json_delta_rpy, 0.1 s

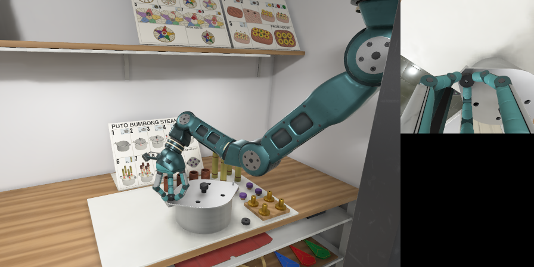R 374 406 127, 0 -1 -100, 60 -80 1, 24, tips 0 -21 151, 17 10 151, -17 10 151. Base. Camera -419 351 573, 96 -4 -28, -4 -100 2

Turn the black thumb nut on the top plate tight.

{"arm": {"rotation": {"roll": 0.0, "pitch": -0.1, "yaw": -12.5}, "grip": 0.06, "thumb": {"thumb_x": 0.0, "thumb_y": -1.8, "thumb_z": 1.0}, "index": {"index_x": 2.6, "index_y": 1.5, "index_z": 1.6}, "middle": {"middle_x": -2.5, "middle_y": 1.6, "middle_z": 2.3}}}
